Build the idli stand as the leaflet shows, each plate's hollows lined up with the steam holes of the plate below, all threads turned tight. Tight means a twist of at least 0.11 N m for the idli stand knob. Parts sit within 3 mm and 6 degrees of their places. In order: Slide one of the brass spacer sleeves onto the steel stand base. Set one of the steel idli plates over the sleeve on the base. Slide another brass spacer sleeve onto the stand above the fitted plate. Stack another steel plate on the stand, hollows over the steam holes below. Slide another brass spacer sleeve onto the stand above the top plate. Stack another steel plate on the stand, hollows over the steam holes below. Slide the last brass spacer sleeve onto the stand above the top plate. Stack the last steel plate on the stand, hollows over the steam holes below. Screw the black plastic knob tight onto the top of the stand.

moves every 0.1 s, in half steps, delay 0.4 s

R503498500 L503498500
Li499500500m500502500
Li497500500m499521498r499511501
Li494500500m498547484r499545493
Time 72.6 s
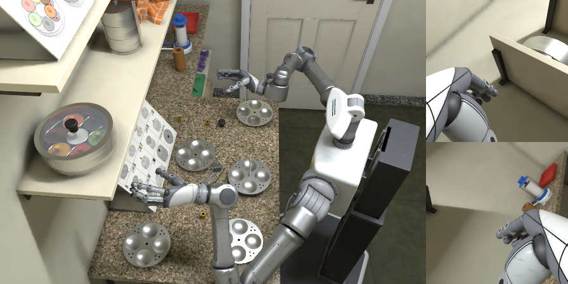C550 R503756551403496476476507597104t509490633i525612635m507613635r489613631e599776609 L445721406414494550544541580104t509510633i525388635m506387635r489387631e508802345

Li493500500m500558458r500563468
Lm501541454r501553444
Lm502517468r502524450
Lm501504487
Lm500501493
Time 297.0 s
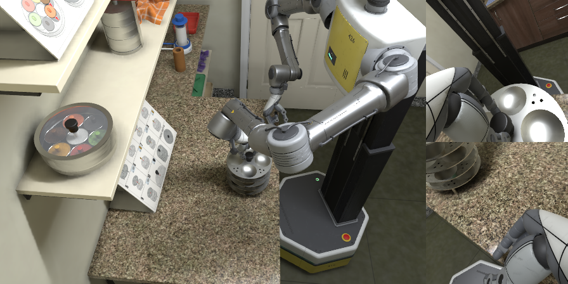C550 R567808533553572455415547476013t515530634i516572636m507547580r489544571e569729644 L525778469500600501409500459015t515471633i516428635m507451568r489453560e544683401

L504510498500524500500t501477493e488500521
L504510498500522500500t501478493
L504510498498516499500t501478493
Lt501478493
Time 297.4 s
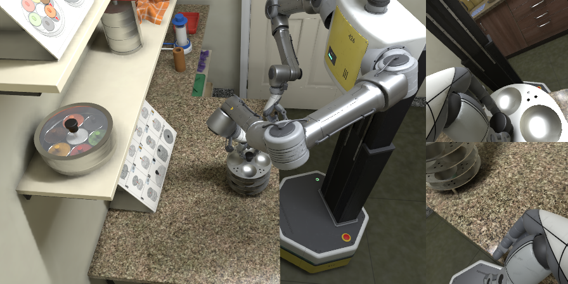C550 R567808533553572455415547476013t515530634i516572636m507547580r489544571e569729644 L525778469500600500404500473015t515470633i516428635m507451568r489453560e542684404

Lt501477493
Lt501477494
Lt501477494
Lt501477493
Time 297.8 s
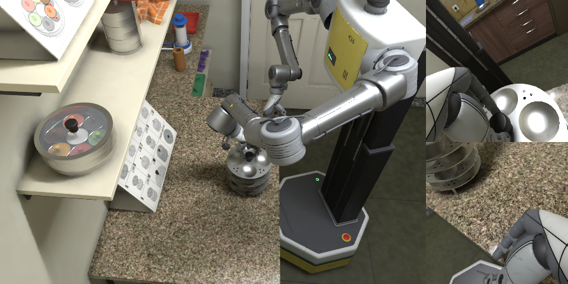C550 R567808533553572455415547476013t515530634i516572636m507547580r489544571e569729644 L525779469500600500401500484015t515470633i516428635m507451568r489453560e540683407

L504508498t501477493
L504506498t501477493
L504504498t501477493
Lt501477493
L503502500t501477493
Lt500477493
L503500500t500477493
Lt500477493
Lt500477493
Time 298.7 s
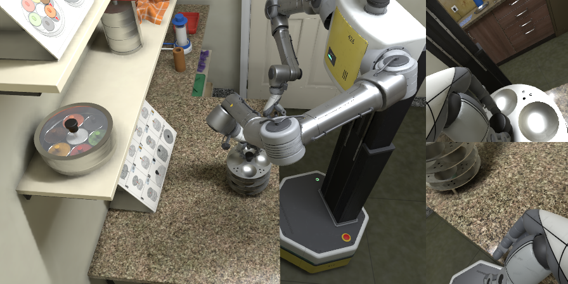C550 R567808533553572455415547476013t515530634i516572636m507547580r489544571e569729644 L526778469500600500401500484015t515471633i516428635m507451568r489453560e540683407

Lt501477493
Lt500477493
Lt500482495i503521493
Lt500493498i501508498
Lt500501500i501500500
Li501499500
hold
Lt500501500i500499500
Lt500502500i500498500
Lt499506500i499494500m500501503r500501503
Lt499506500m500501507r500501505
Lt500504500m500502508r500501506
L504498498i500499500m499501507r500501506
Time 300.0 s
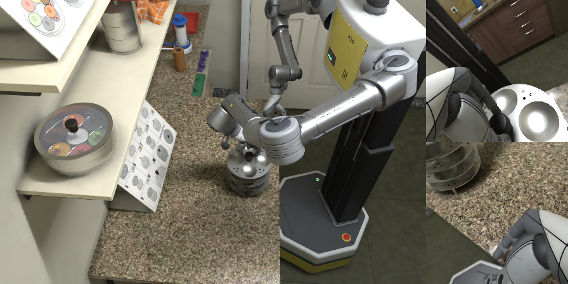C550 R566808533553572455415547476013t515530634i516572636m507547580r489544571e569729644 L525778469500600500401500485018t515473634i517426635m507451568r489453560e540683407

L504486498m499500505r500501505
L503470497r500502504
L501460498m500499502
L503460500r500501502
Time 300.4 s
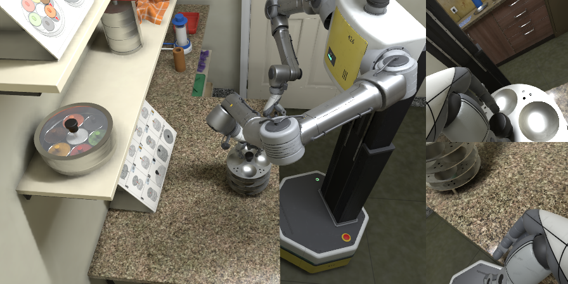C550 R567808533553572455415547476013t515530634i516572636m507547580r489544571e569729644 L526779469500600500401500485026t514479634i516420635m507453574r489454565e540683407

L503472500m500500501
hold
hold
hold
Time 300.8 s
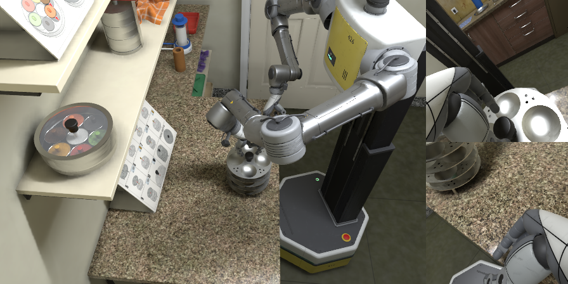C550 R567808533553572455415547476013t515530634i516572636m507547580r489544571e569729644 L526774469500600500401500485027t514479634i516420635m507453579r489456570e541680406

hold
L503528500502486501500i500501500e501514498
L502552501502470501500t500499500i500502500
L501542498500454500500t500492499i501509499m500500499r500500498
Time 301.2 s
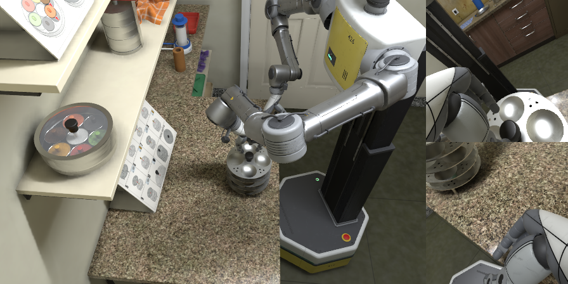C550 R567808533553572455415547476013t515530634i516572636m507547580r489544571e569729644 L526770469500600500401500485027t514479634i516420635m507453580r489457572e541678406

L501514498500444500500t500498501i500502500m500500501r501500500
L503500497502460501500t500495500i500506499m500500499r500500499
L504498498502484501500t499502501i499497501m500500501r500500501
Li500497500
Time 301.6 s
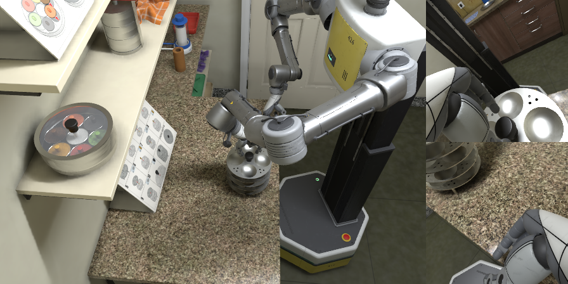C550 R567808533553572455415547476013t515530634i516572636m507547580r489544571e569730644 L526776469500600500403500475026t514479634i516420635m507453580r489457572e541681405

hold
Li500499500
hold
hold
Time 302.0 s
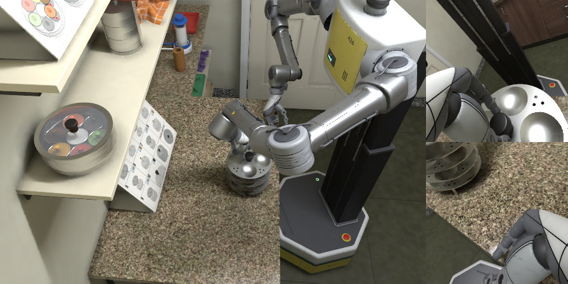C550 R567808532553572455415547476013t515530634i516572636m507547580r489544571e569730644 L525778469500600500413500451019t514474634i516425635m507453579r489457571e545683400

L501498498
L501498498
hold
hold
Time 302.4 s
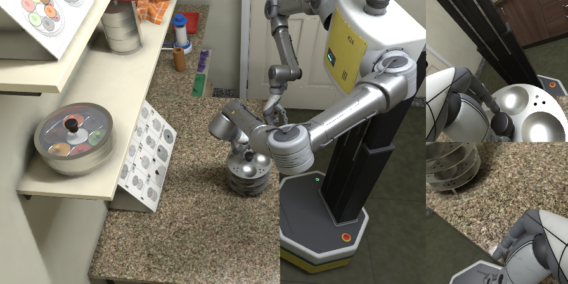C550 R566808533553572455415547476013t515530634i516572636m507547580r489544571e569730644 L525778469500600500413500451023t514476634i516421635m507453580r489457571e545683400

Lt501495500i500504500
Lt501494500i500505500
Lt501494500i500505500
Lt501495500i500506500
Lt500499499i500502499
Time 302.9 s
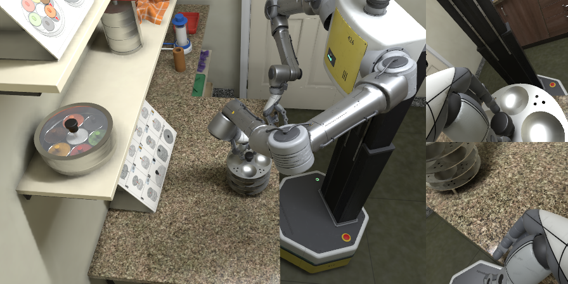C550 R567808533553572455415547476013t515530634i516572636m507547580r489544571e569730644 L525778469500600500413500451023t514476634i516421636m507453580r489457571e545683400

Lt501490497i501511497m500500498r500500498
Lt502480494i503520494m500500496r500500497
Lt502474492i503525492r500500497
L501502498500504500500t502475492m500500497r500500497
L503506497500512500500t502475492m500500497r500500497
L503510500500518500500t502475492i504524492m500500497r500500497
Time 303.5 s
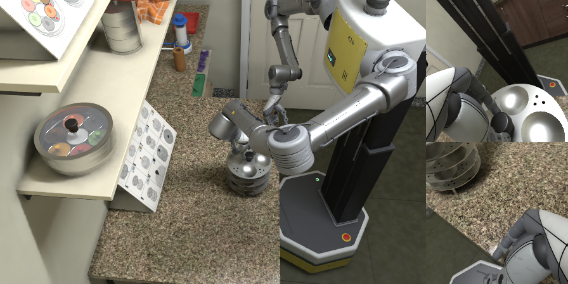C550 R567808533553572455415547476013t515530634i516572636m507547580r489544571e569730644 L525778469500600500413500451015t515471634i517427635m507453579r489457570e545683400

L503510500500522500500t502475492m500500497r500500497e488502521
L503510497500524500500t502475492m500500497r500499497
L503510497500524500500t502475492m500500497r500499497
L504512498500524500500t501476492m500500497r500499497
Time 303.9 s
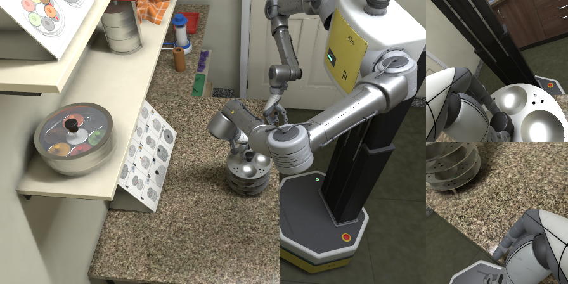C550 R567808533553572455415547476013t515530634i516572636m507547580r489544571e569730644 L525778469500600500410500455013t515470634i516427635m507453575r489457566e544684400

L504512495499524502500t501476492m500499497r500499498
L505510494499518502500t501476492
L504510495500512500500t501476492m500499498r500498499
L504510495498506499500t501476492m500499499
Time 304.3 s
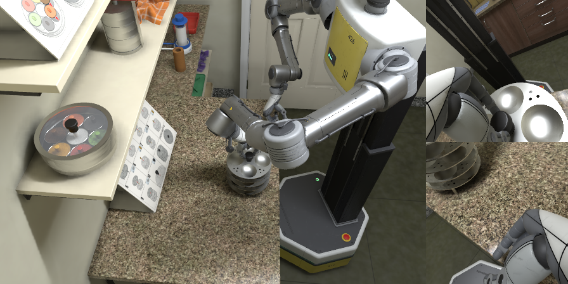C550 R567808533553572455415547476013t515530634i516572636m507547580r489544571e569729644 L525778470500600500405500469013t515469634i516427635m507453571r489456562e542683404

Lt501477492
Lt501477492
Lt501477493
L505508497t501477493
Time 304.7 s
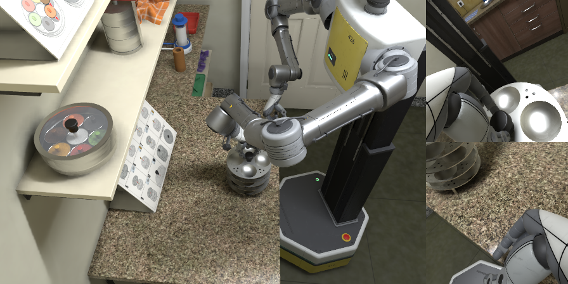C550 R567808533553572455415547476013t515530634i516572636m507547580r489544571e569729644 L525778469500600500402500479014t515469634i516426635m507452568r489454561e541684406

L505506497t500477493
Lt500477492i504526492
L504504495t500476492
Lt500476492
L505502497t500477492i505526491
L505500497t500477492
Lt500477492
Lt500477492
Lt500477492
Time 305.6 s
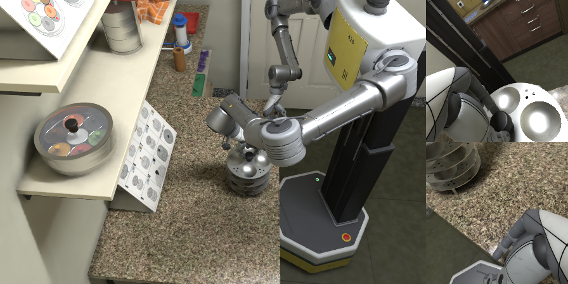C550 R567808533553572455415547476013t515530634i516572636m507547580r489544571e569729644 L525778469500600500402500479014t515469634i516426635m507451568r489453560e541684406

L503500497t500476492
Lt500476492
Lt500488497i502513497
Lt500501500i500501500
Li500499500
hold
Lt500501500i501500500
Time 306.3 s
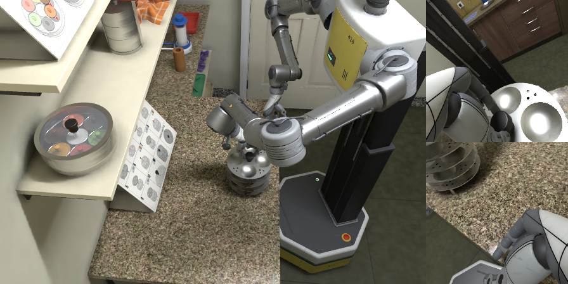C550 R567808533553572455415547476013t515530634i516572636m507547580r489544571e569729644 L525778469500600500402500479015t515470634i517426635m507451568r489453560e541684406

Li500499500
Lt499505500i500496500m500500501
Lt499507500i500494500m500501506r500502505
Lm500502508r500503507
Li500499500m500502508r500503507
L503490500m500500506r500501506
L503476500m500500504
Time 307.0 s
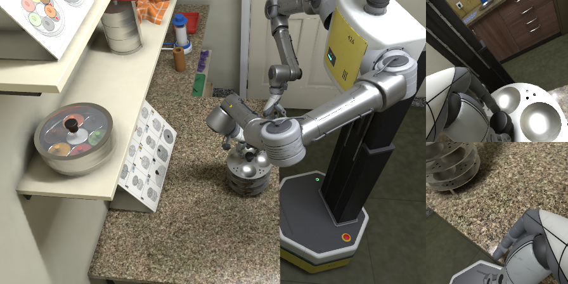C550 R566808533553572455415547476013t515530634i516572636m507547580r489544571e569729644 L525778469500600499402500480021t515474634i517422635m507451568r489453560e541684406

L504464498
L504458498r500500501e500472497
L503466497m500500501e500474497
L501482498r500500501
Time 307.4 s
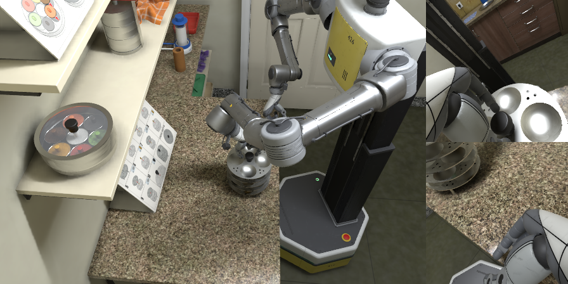C550 R566808533553572455415547476013t515530634i516572636m507547580r489544571e569729644 L525777469500600500402500480026t514478634i517419635m507453578r489457569e541683406

hold
hold
hold
L516494484
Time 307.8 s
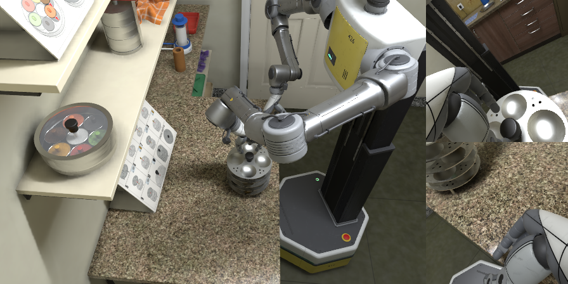C550 R567808533553572455415547476013t515530634i516572636m507547580r489544571e569729644 L525770469500600500402500480026t514478634i517419635m507453580r489456571e541678405

L530486471
L540480458
L547476451
L553474443e540472447
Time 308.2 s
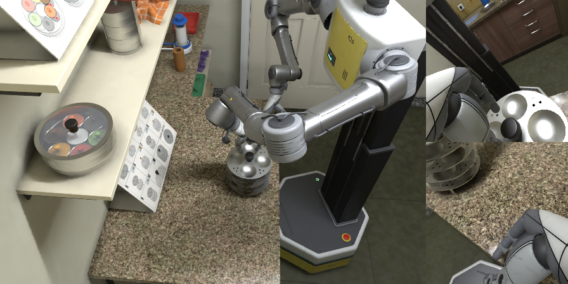C550 R566808533553572455415547476013t515530634i516572636m507547580r489544571e569729644 L525770469500600500402500480026t514478634i517419635m507453580r489456571e541678405

L557472438e546466442
L556472440e548470446
L551474446e547474451
L545480457e539480463
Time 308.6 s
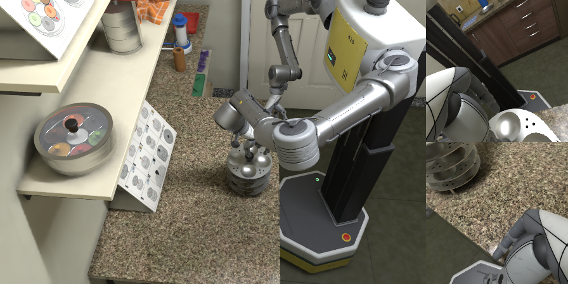C550 R567808533553572455415547476013t515530634i516572636m507547580r489544571e569729644 L532767462500600500402500480026t514478634i517419635m507453580r489456571e546674397

L534482466
L520490480
L506494492
hold
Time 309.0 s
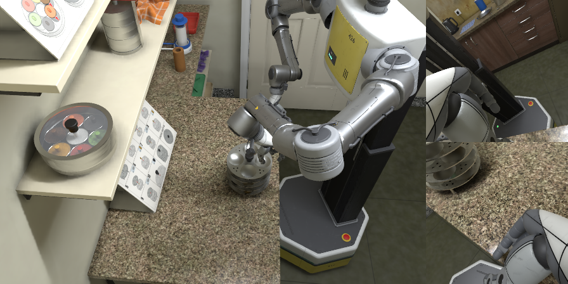C550 R567808533553572455415547476013t515530634i516572636m507547580r489544571e569729644 L544760449499600500402499480026t514478634i517419635m507453580r489456571e557668385

L502500501500500500500
hold
hold
hold
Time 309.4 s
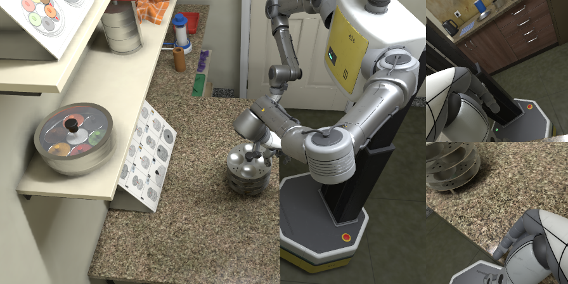C550 R567808533553572455415547476013t515530634i516572636m507547580r489544571e569729644 L547759445500600500402500480026t514478634i517419635m507453580r489456571e561665381

hold
hold
hold
hold
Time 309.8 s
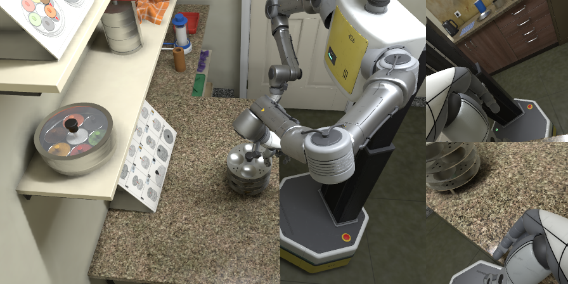C550 R567808533553572455415547476013t515530634i516572636m507547580r489544571e569729644 L547759445500600500402500480026t514478634i517419635m507453580r489456571e561665381

hold
hold
hold
hold
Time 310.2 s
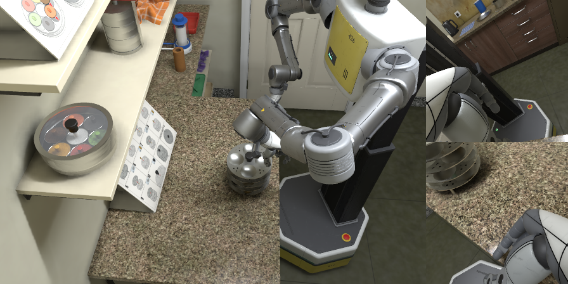C550 R567808533553572455415547476013t515530634i516572636m507547580r489544571e569729644 L547759445500600500402500480026t514478634i517419635m507453580r489456571e561665381

done
